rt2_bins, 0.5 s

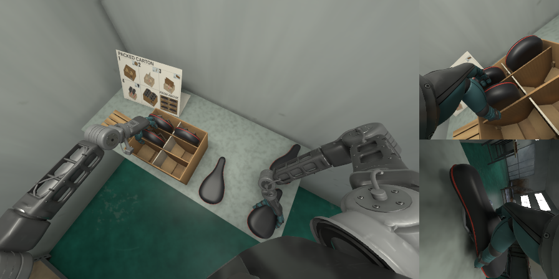R 19 -243 35, -27 55 -79, -90 -44 0, 96, tips 15 -14 122, 21 106 124, 3 109 124, -13 107 121. L 599 64 253, 7 -2 -100, -51 86 -6, 74, tips 15 -1 124, 24 -90 126, 7 -90 125, -10 -40 62. Base. Head -30 68. Camera 209 -29 895, 32 -19 -93, -50 -86 0

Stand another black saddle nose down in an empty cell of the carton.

0 128 128 144 127 128 128 11 127 128 128 128 127 128 128 128 128 128 129 128 120 120 174 125 136 147 60 128 128 128 128 128 128 128 128 128 128 128 129 128 128 128 128 128
